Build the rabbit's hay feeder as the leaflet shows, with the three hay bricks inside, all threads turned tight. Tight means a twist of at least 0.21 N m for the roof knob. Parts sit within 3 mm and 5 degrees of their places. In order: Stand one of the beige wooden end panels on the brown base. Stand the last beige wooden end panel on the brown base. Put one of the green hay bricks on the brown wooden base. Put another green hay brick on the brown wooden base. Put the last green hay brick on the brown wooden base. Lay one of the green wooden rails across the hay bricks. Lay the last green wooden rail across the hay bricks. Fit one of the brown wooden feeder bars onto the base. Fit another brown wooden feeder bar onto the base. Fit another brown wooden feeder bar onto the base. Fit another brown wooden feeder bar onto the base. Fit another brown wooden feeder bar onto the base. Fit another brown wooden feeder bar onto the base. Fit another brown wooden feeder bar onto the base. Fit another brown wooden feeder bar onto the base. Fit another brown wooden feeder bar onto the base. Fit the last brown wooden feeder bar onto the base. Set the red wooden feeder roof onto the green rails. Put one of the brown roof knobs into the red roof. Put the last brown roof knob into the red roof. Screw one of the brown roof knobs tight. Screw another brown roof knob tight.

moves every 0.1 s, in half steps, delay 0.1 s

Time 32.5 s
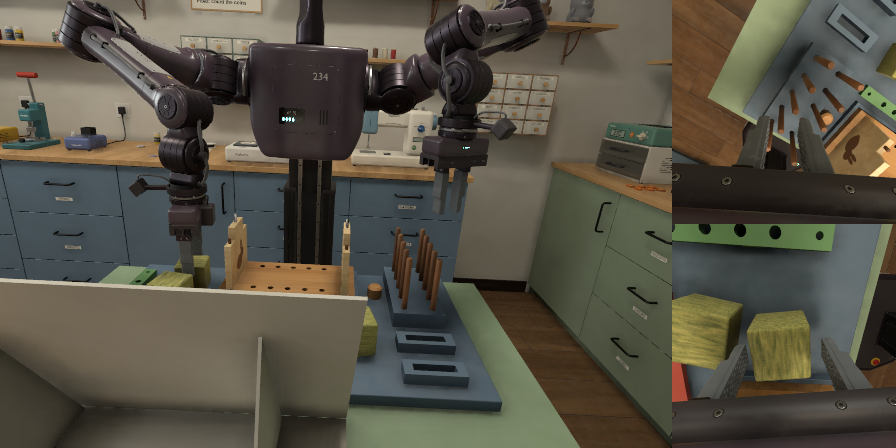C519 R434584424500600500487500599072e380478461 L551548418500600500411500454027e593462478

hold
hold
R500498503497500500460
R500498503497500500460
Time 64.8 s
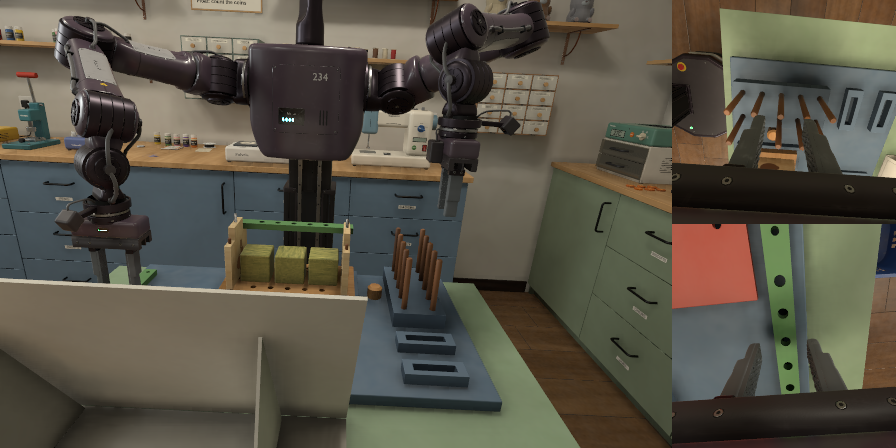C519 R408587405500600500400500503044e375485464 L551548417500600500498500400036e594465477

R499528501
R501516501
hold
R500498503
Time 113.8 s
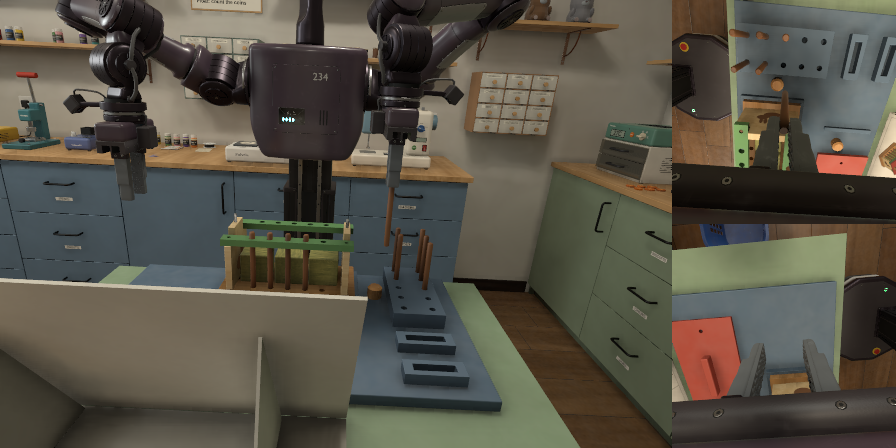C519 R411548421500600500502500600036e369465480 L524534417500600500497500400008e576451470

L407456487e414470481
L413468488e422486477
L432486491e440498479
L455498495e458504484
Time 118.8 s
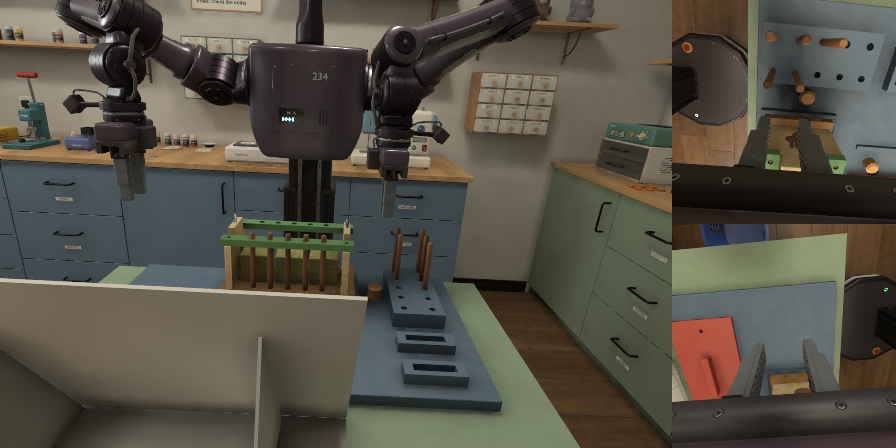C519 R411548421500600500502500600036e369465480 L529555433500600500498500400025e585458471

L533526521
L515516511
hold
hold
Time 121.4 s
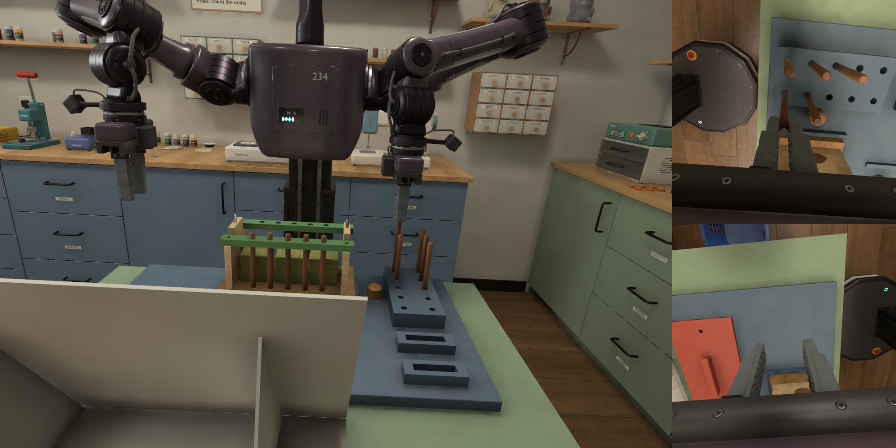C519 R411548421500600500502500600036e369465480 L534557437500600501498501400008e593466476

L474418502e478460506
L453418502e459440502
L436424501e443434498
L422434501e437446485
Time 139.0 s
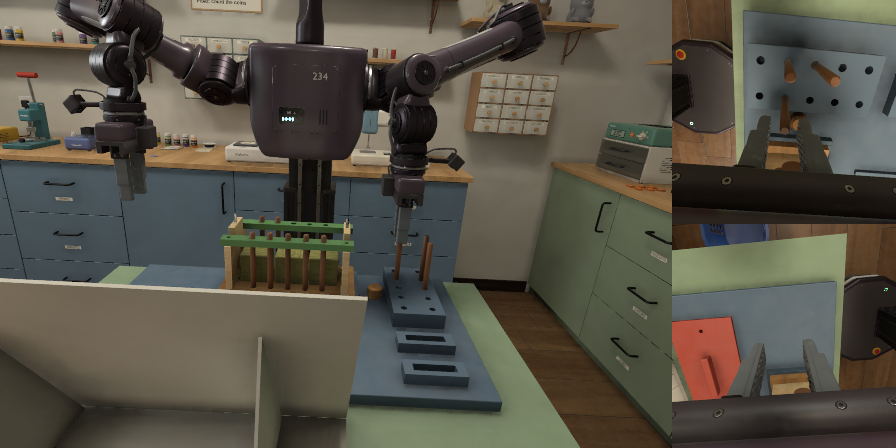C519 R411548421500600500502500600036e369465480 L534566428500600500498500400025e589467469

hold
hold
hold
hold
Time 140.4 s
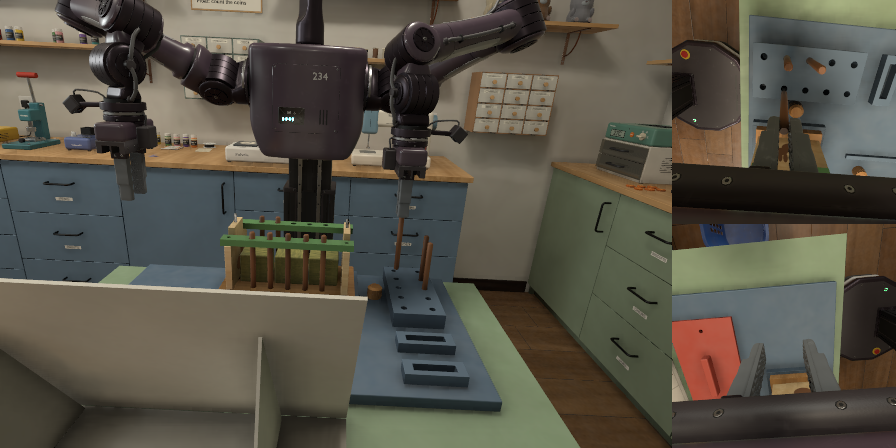C519 R411548421500600500502500600036e369465480 L533551428500600500498500400008e589462473

L450416511e456440508
L433428513e445440505
L422440512501500501500e436444499
L414452513e437460490
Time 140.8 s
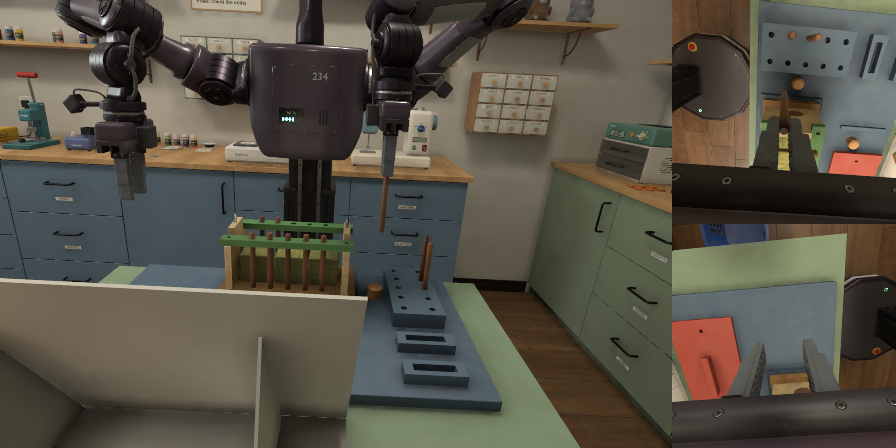C519 R411548421500600500502500600036e369465480 L523533429501600500498500400008e580450476

L410462514e437474482
L407472517e435482476
L404480517e432486473
L407490517e432492473
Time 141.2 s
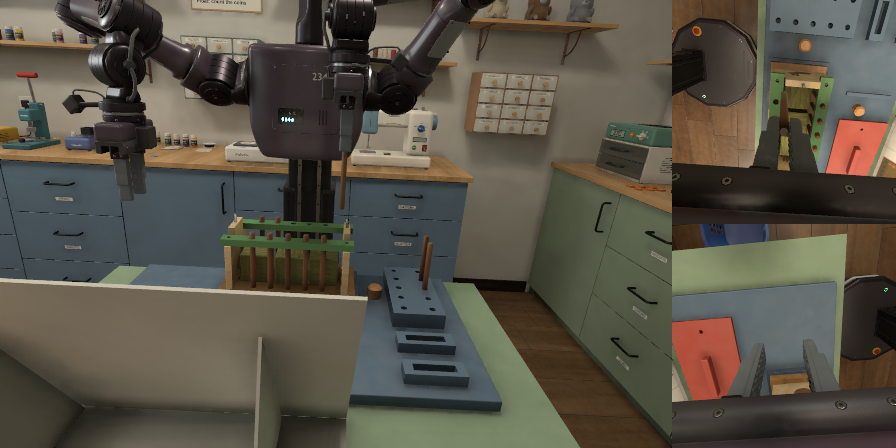C519 R411548421500600500502500600036e369465480 L502524432501600500498500400008e566442473

L417498516e435496476
L439506513
L461508508
L484504504
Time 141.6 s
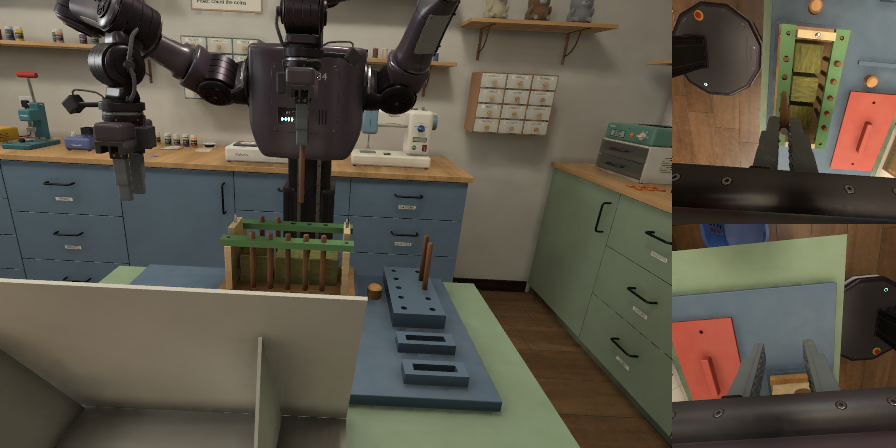C519 R411548421500600500502500600036e369465480 L484524435501600500498500400008e552441468

L500502503
hold
hold
hold
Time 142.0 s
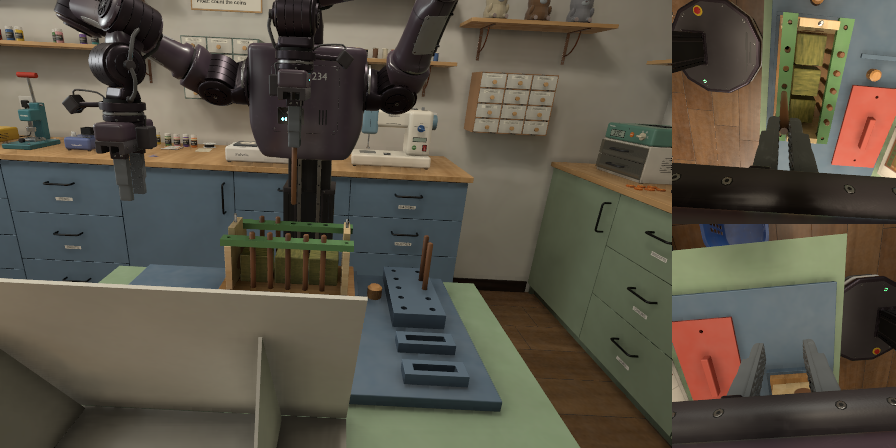C519 R411548421500600500502500600036e369465480 L482524435500600500498500400008e551441467

hold
L501516501
L501534501
L501536501
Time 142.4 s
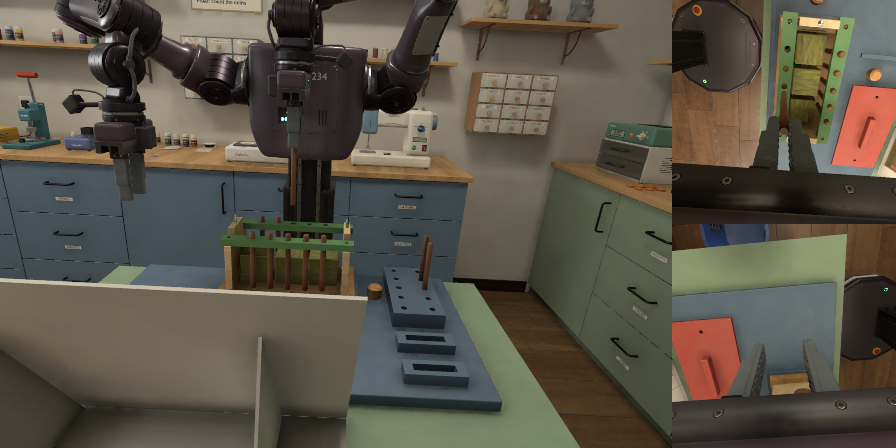C519 R411548421500600500502500600036e369465480 L481526435500600500498500400008e550442466

L503530503499500501500
L503524503
L503520503
L503518503
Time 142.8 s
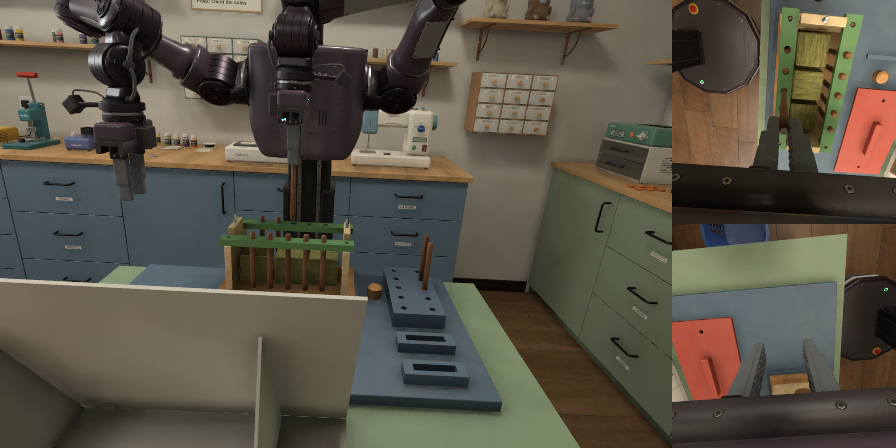C519 R411548421500600500502500600036e369465480 L481533435500600500498500400008e551445463

L501516501
L501510501
hold
hold
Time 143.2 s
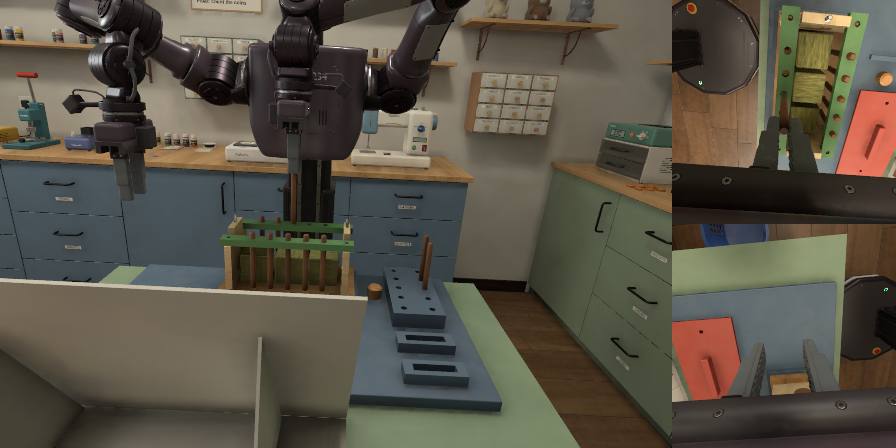C519 R411548421500600500502500600036e369465480 L481537435500600500498500400008e550447461

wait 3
L503498503
hold
hold
L503518503
L503540503e492514486
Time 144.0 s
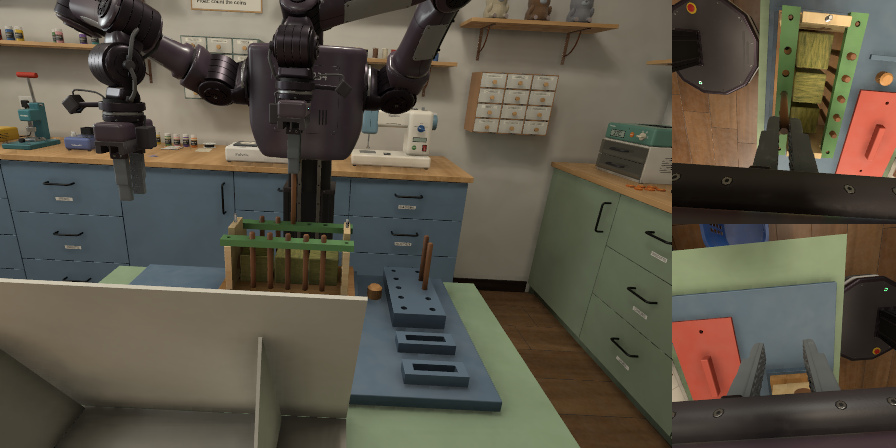C519 R411548421500600500502500600036e369465480 L481537435500600500498500400008e551447461

L503558503e490522480
L503564500e488528475
L503562500
L503556503
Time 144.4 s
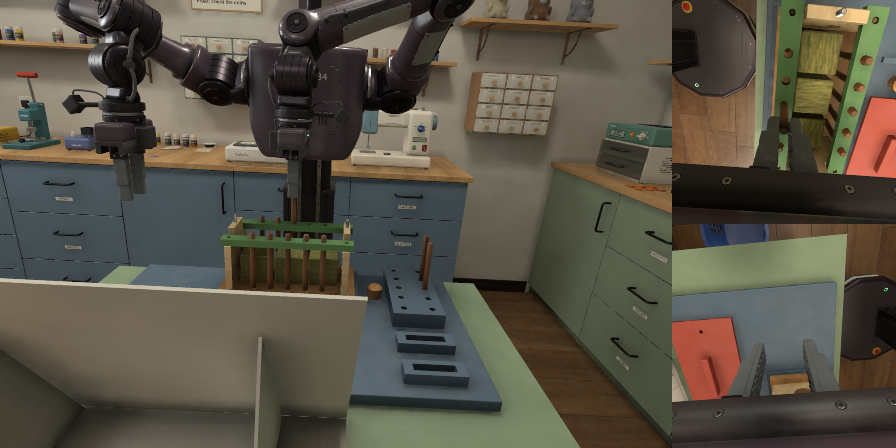C519 R411548421500600500502500600036e369465480 L482550435500600500498500400008e549451457

L501544504
L503532503
L503526503
L503520503
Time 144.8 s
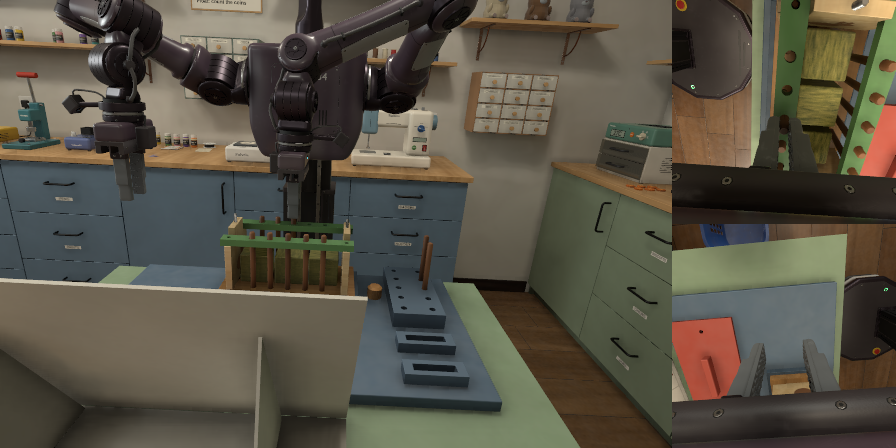C519 R411548421500600500502500600036e369465480 L482560435500600500498500400008e548456453

L501512501
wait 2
L503498503
L503498503500500500513
hold
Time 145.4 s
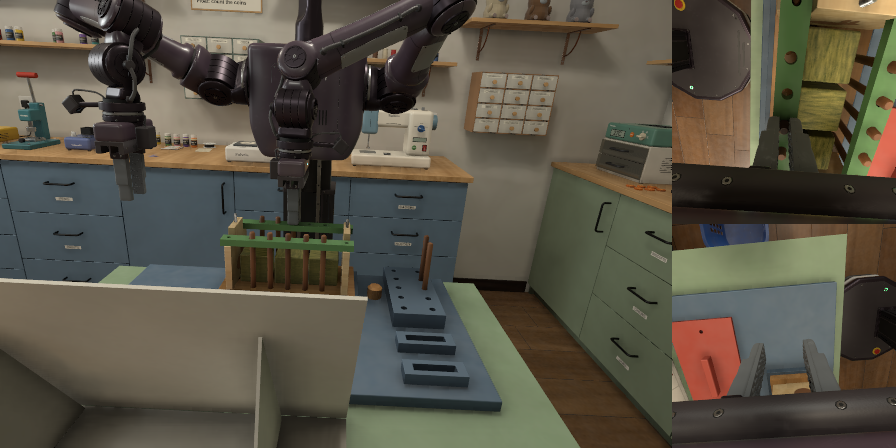C519 R411548421500600500502500600036e369465480 L482562435500600500498500400008e547458452

hold
hold
L501496501500500500504
L504478502
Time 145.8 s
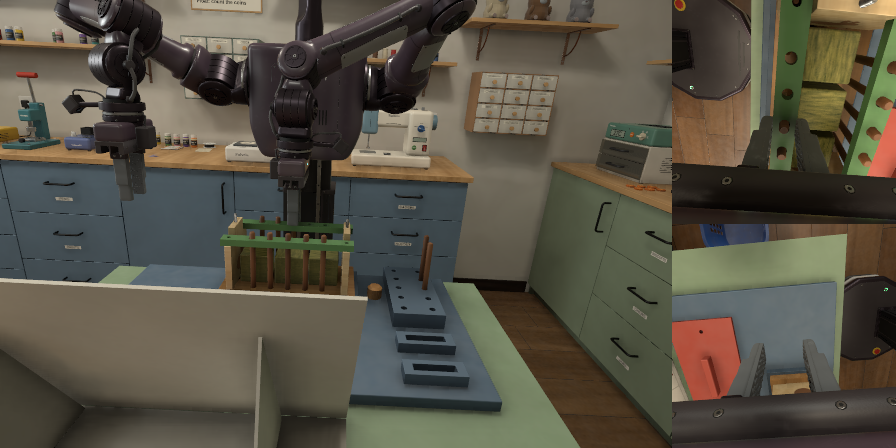C519 R411548421500600500502500600036e369465480 L482562435500600500498500400021e547458452

L510458502e511476517
L538452497
L570458493
L590472491
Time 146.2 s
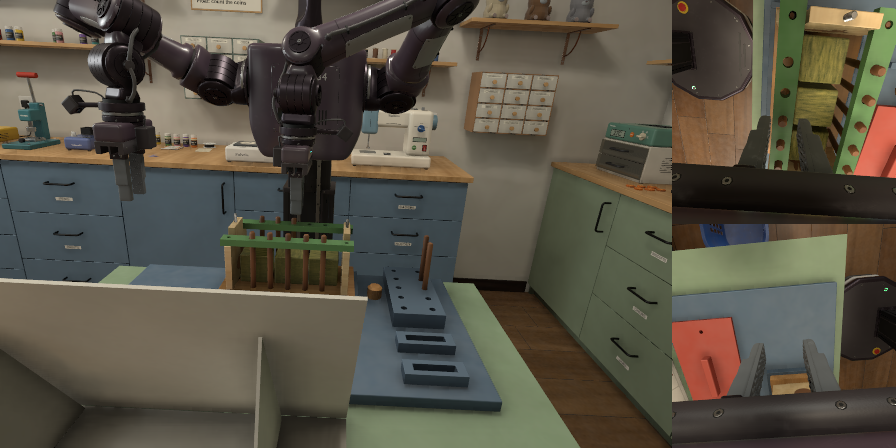C519 R411548421500600500502500600036e369465480 L485555435500600500498500400025e551454456

L600484490e575494534
L601494489e571498536
L600500490e568506536
L600504490e566514534
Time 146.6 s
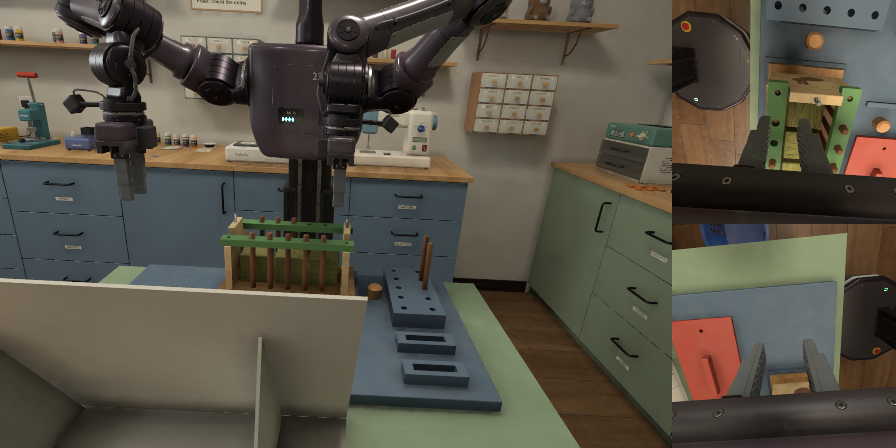C519 R411548421500600500502500600036e369465480 L506551432500600500498500400025e569452464

L598506489e570532529
L600512490e565538527
L600518490e555530531
L591522490e544524530
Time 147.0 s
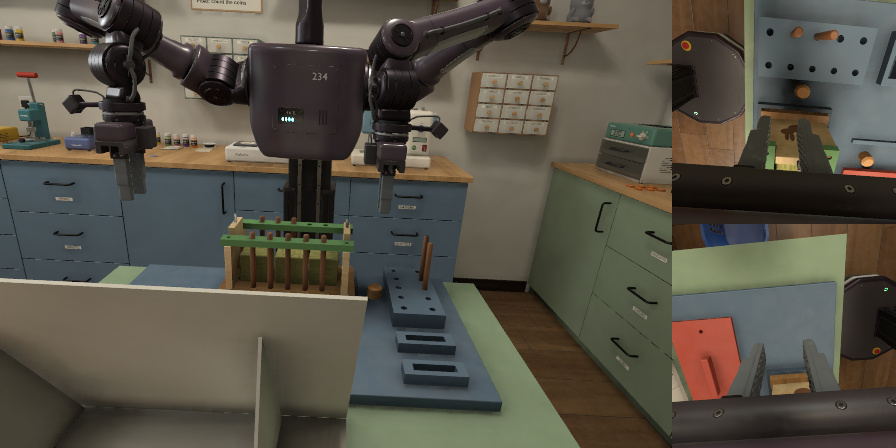C519 R411548421500600500502500600036e369465480 L528552429499600500498500400025e585458472

L580524492e536526524
L557526494e526530511
L533524497e517532498
L514514501e506520495
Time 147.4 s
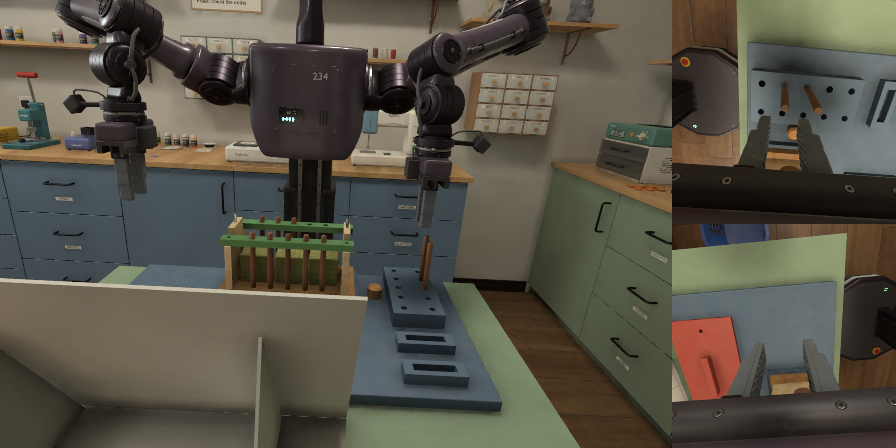C519 R412548421500600500502500600036e369465480 L545558427499600500498500400025e594464478

Le499506496
hold
hold
hold
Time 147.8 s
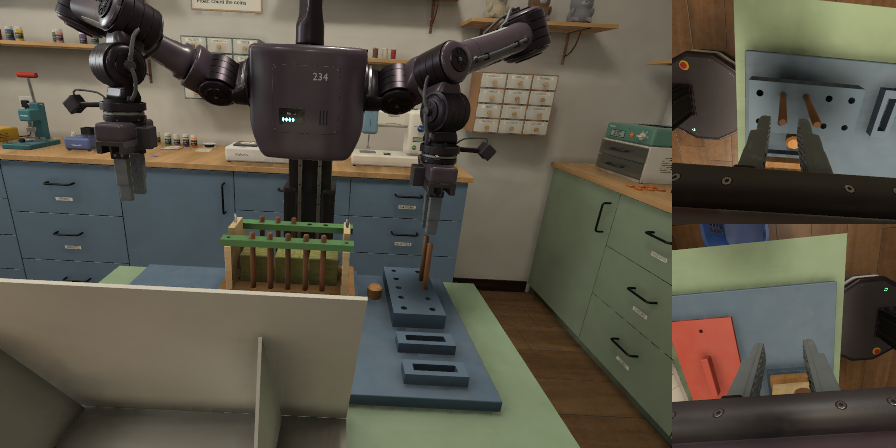C519 R411548421500600500502500600036e369465480 L547560427500600500498500400025e596467478

hold
L499500501
hold
hold
L499498501
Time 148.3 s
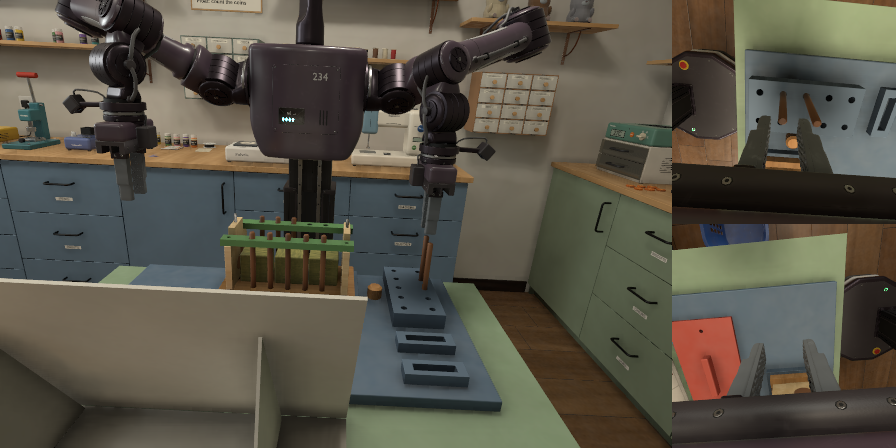C519 R411548421500600500502500600036e369465480 L547560427500600500498500400025e596467478

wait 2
L500512506
L500524506
L501524504
L500518503e498512489
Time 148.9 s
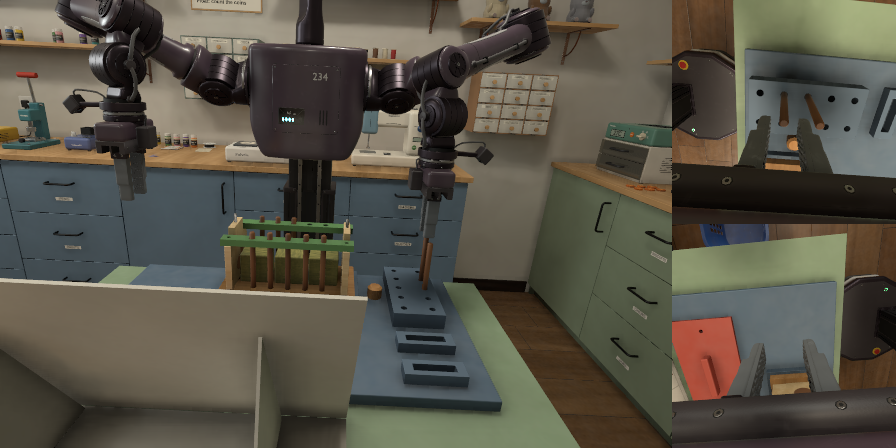C519 R411548421500600500502500600036e369465480 L546563427500600500498500400025e596468477

L500510503e499512490
hold
hold
hold
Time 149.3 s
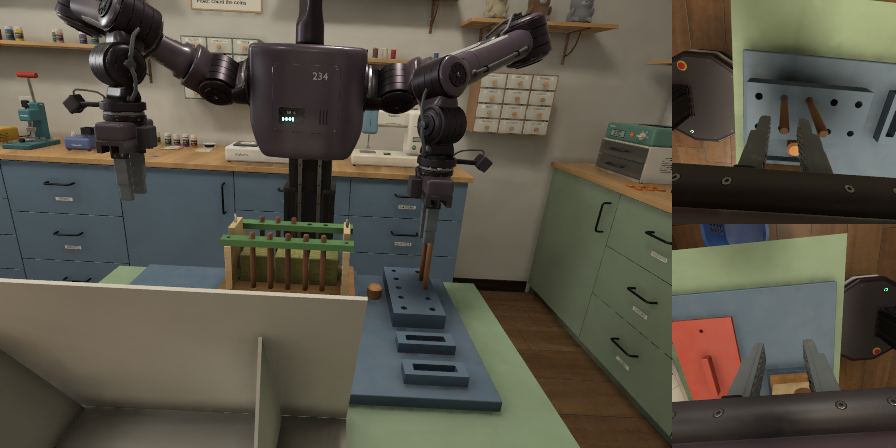C519 R411548421500600500502500600036e369465480 L547566427500600500498500400025e596470476

L500498503500500500474
hold
hold
hold
hold
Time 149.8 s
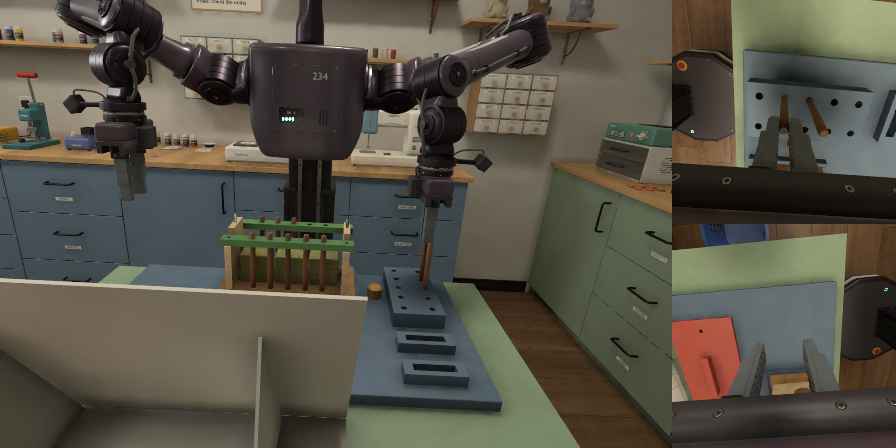C519 R411548421500600500502500600036e369465480 L547566427500600500498500400009e596470476

hold
L500488500
L500470500
L500456503
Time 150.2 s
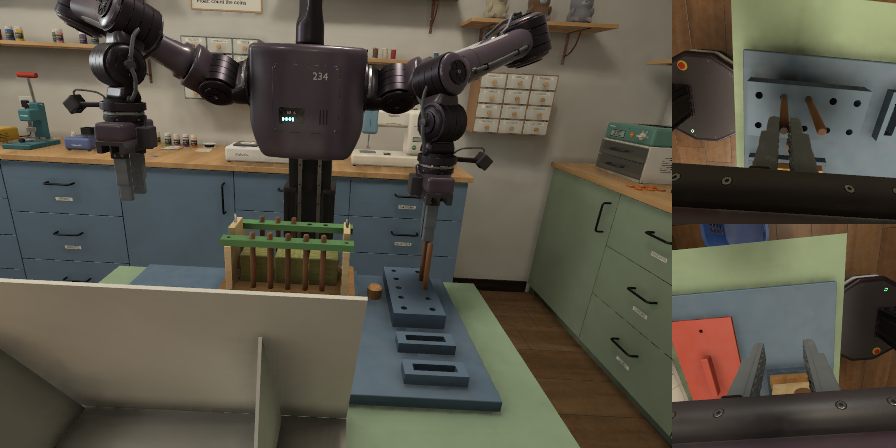C519 R411548421500600500502500600036e369465480 L547564427500600500498500400008e596470476

L498448504
L493438504
L478426506
L459420508e466446499
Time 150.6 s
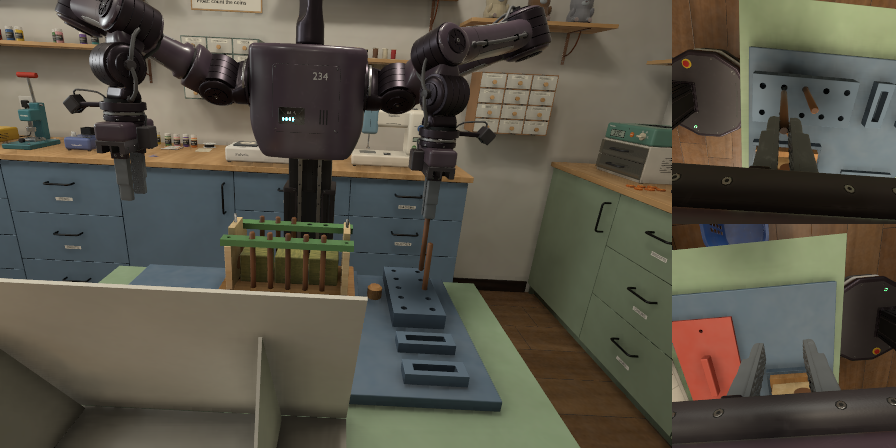C519 R412548421500600500502500600036e369465480 L545551428500600500498500400008e596467479

L440422509e452434495
L427432512e447442489
L416442515e441444489
L413452515e437450485
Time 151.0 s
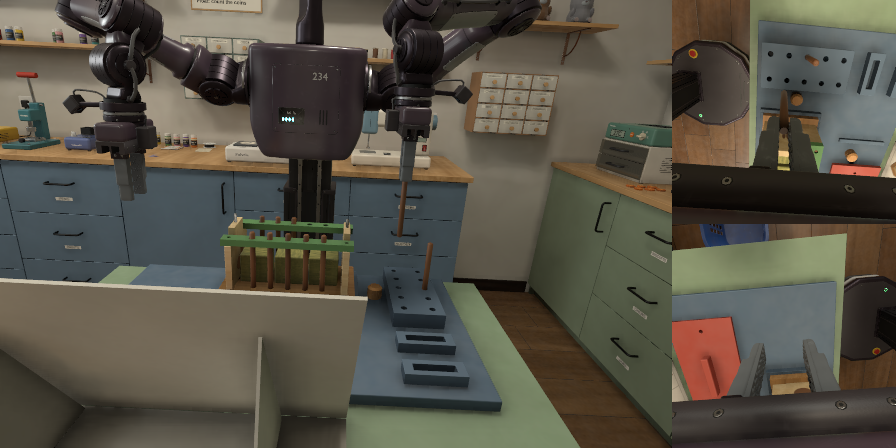C519 R411548421500600500502500600036e369465480 L531535429500600500498500400008e588454479

L410460514e439462477
L407466514e437474473
L406472516e435480473
L406478516e433484472
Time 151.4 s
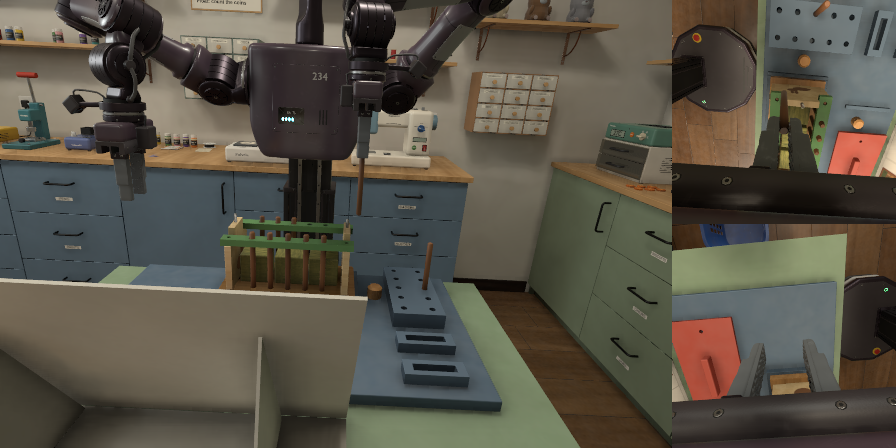C519 R411548421500600500502500600036e369465480 L511527432501600500498500400008e574445475

L412484516e433486472
L426492514
L447500510
L471502507
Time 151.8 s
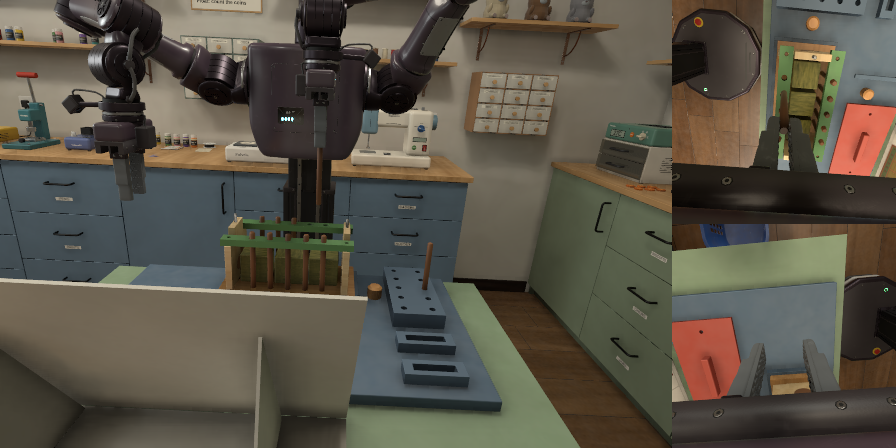C519 R411548421500600500502500600036e369465480 L492524435501600500498500400008e560442470

hold
L503500503
hold
hold
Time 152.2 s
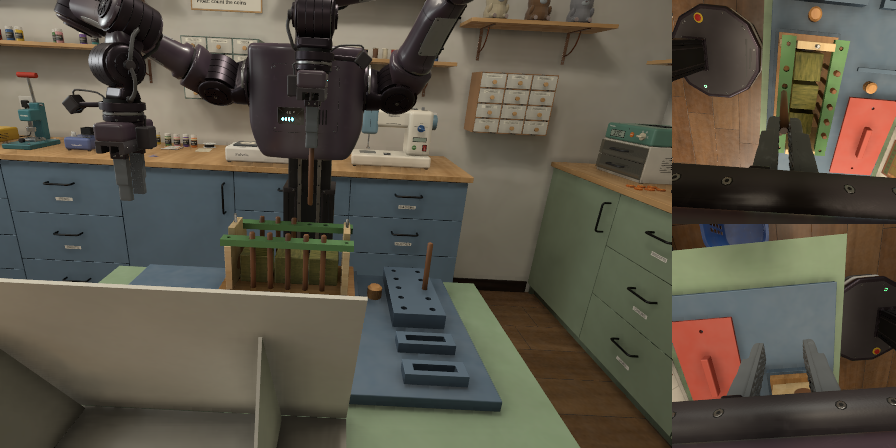C519 R411548421500600500502500600036e369465480 L490524435500600500498500400008e558442468

hold
hold
L504500502
hold
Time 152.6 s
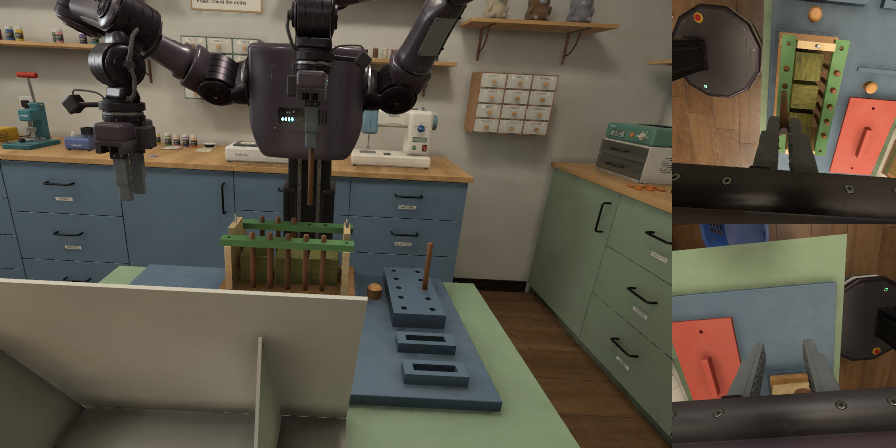C519 R411548421500600500502500600036e369465480 L489524435500600500498500400008e558442468

hold
hold
L501518501
L501538501
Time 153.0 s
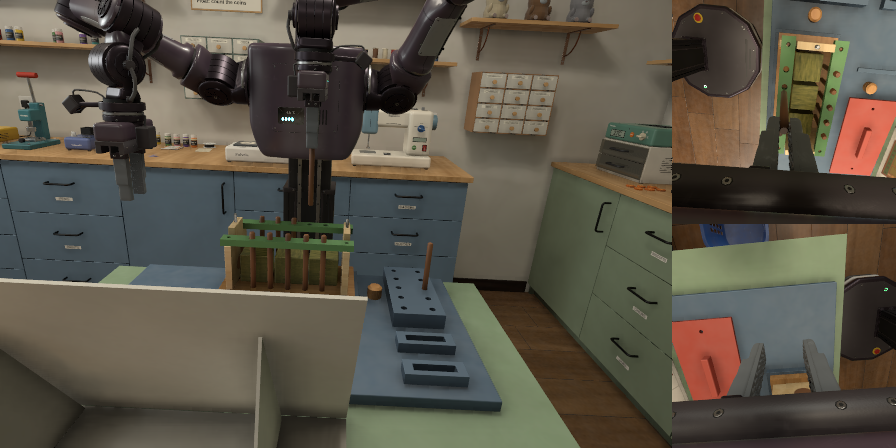C519 R411548421500600500502500600036e369465480 L490525435500600500498500400008e558442468

L501540501
L501530501
L503524503
L501522504
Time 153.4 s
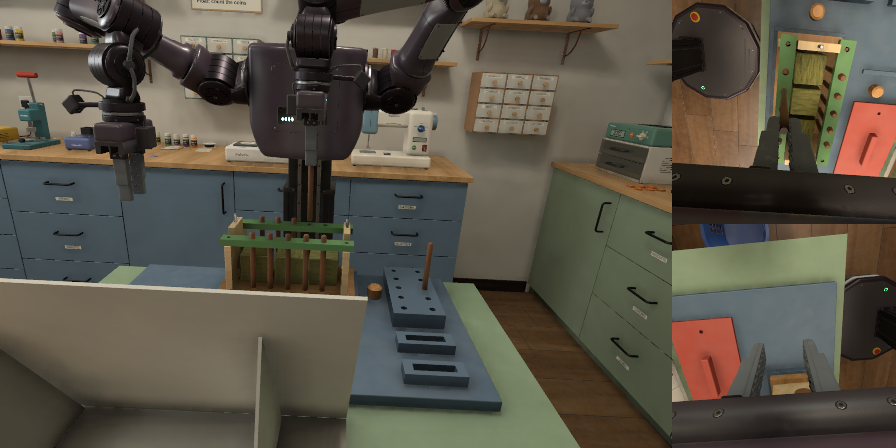C519 R411548420500600500502500600036e369465480 L490533435500600500498500400008e558445465

L501528504e495508491
L503538503
L503554500
L503566500
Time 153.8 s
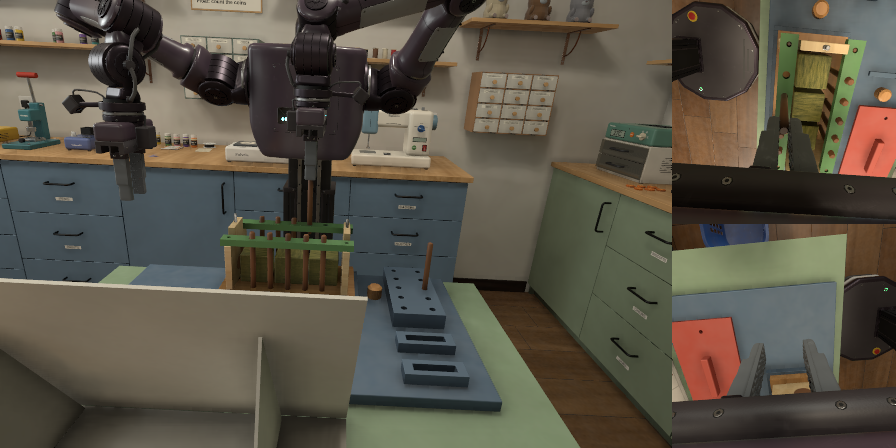C519 R411548421500600500502500600036e369465480 L489541435500600500498500400008e557448462

L503568503
L501564504499502501500
L503550503e489520483
L503534503
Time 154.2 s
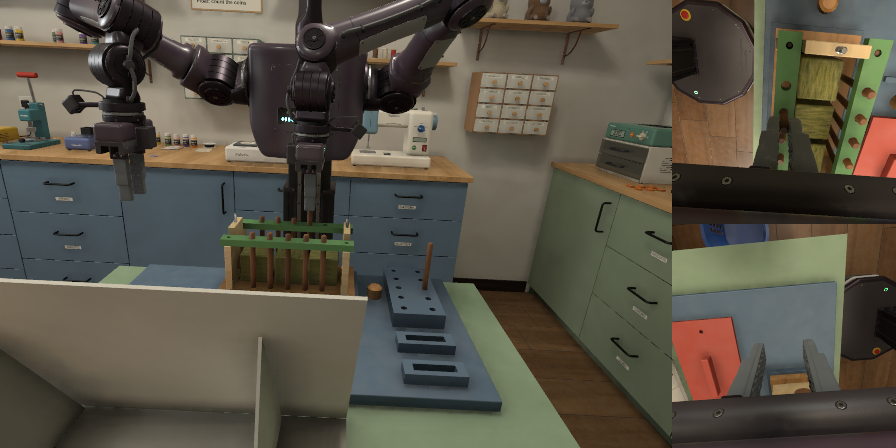C519 R411548420500600500502500600036e369465480 L490556435500600500497500400008e556455456

L503526503
L503524503
L501514501
hold
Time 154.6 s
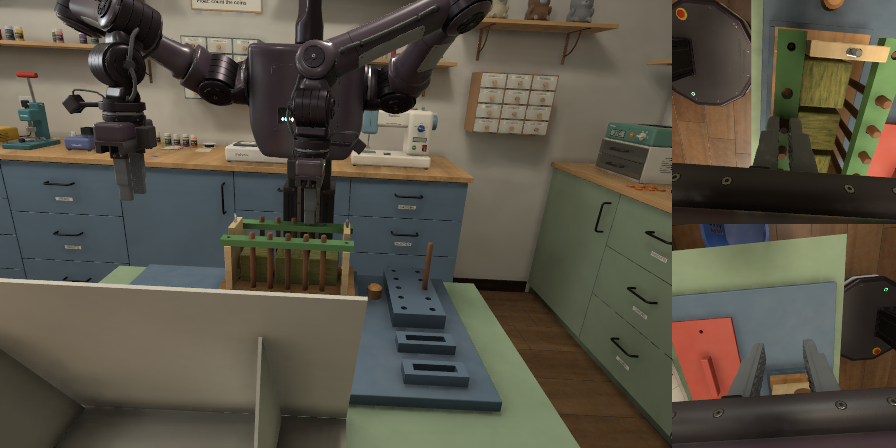C519 R411548421500600500502500600036e369465480 L490562435500600500497500400008e554458454

hold
hold
L503498503500500500513
hold
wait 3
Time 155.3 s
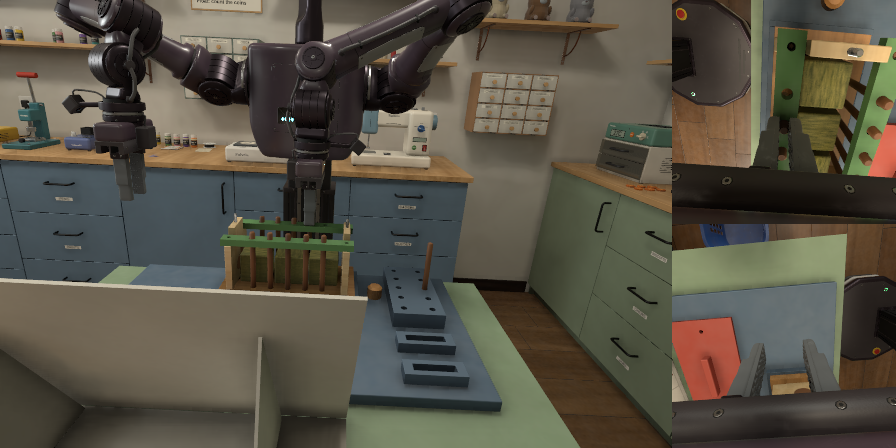C519 R411548421500600500502500600036e369465480 L490562435500600500497500400009e554458454

hold
L503486503500500500504
L504464502
L524452494
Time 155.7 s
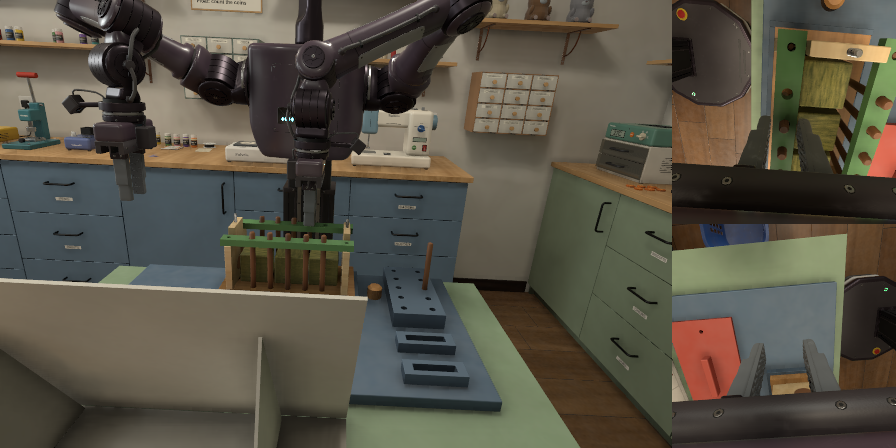C519 R411548421500600500502500600036e369465480 L490561435500600500497500400025e555457454

L559452484
L587466477e565486538
L602482472e568494538
L605494472e564504534
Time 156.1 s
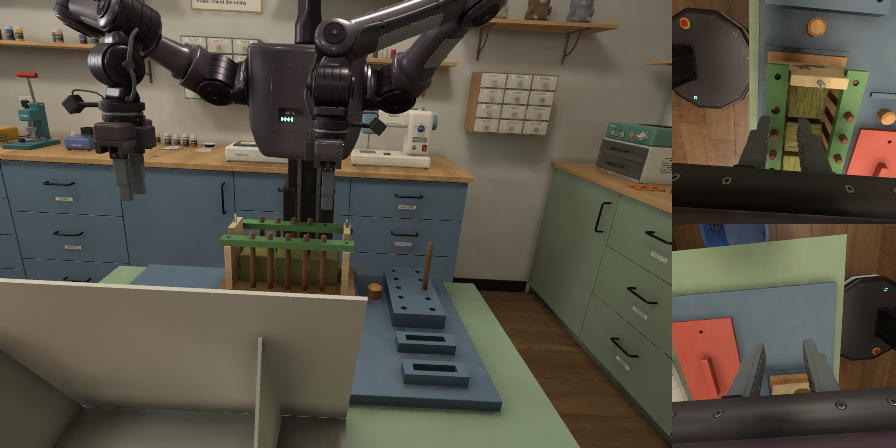C519 R411548421500600500502500600036e369465480 L501551432500600500497500400025e565453461

L602502472
L600506470e560530521
L600512470
L599520472
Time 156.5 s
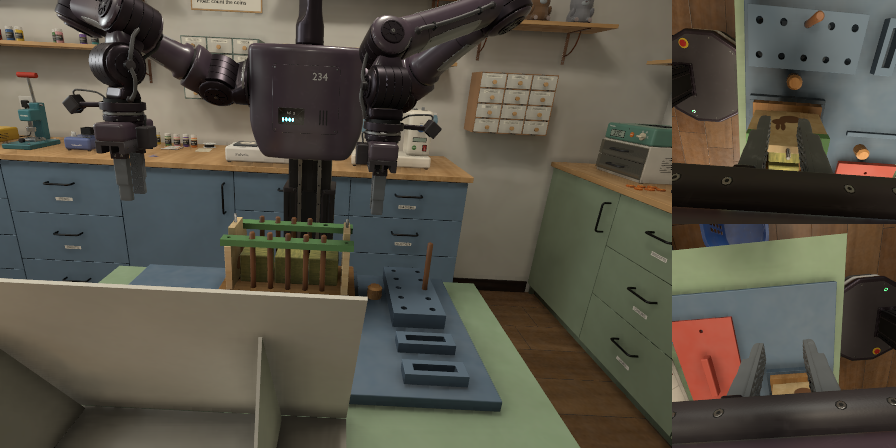C519 R411548421500600500502500600036e369465480 L524551425500600500497500400025e580457468

L593524474
L574528481e531534507
L549530488e520534498
L524522494
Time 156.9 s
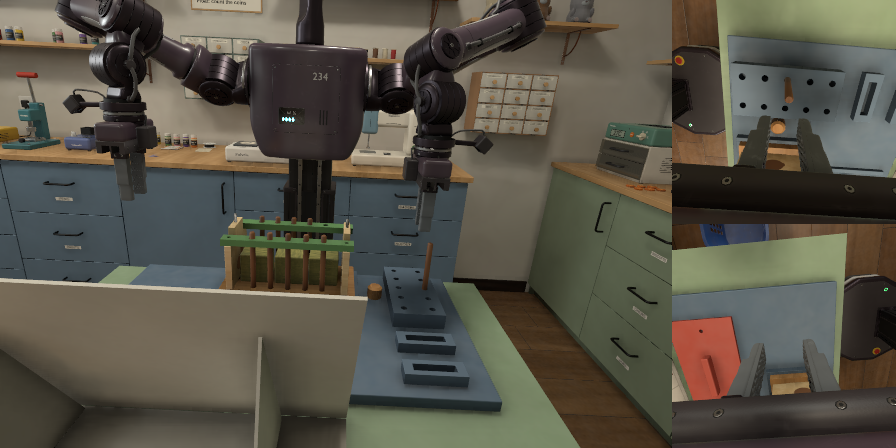C519 R411548421500600500502500600036e369465480 L544557419499600501497501400025e590464473

L507508499
hold
hold
hold
